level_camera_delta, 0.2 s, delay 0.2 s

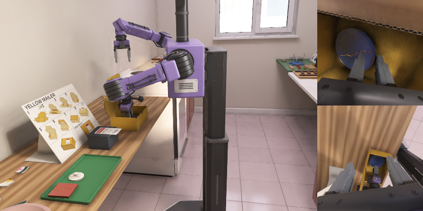R -235 247 1764, 0 100 0, 98 0 20, 70. L -195 560 1559, 8 94 33, -21 34 -91, 25. Base. Camera 1439, -1 30 95, 100 5 0

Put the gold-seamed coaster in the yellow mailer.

R500500500 L508415462499505501509 B500500500
